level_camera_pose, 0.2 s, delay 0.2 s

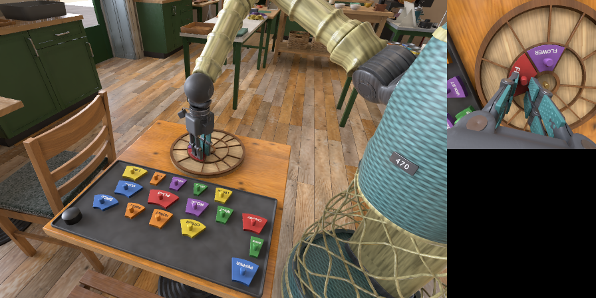R -65 507 653, 0 100 0, 73 0 68, 22. Base. Camera 1299, 2 61 80, 100 -3 0
R484627413500600500573500568022 B500500500

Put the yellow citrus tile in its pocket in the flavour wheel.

R484620412
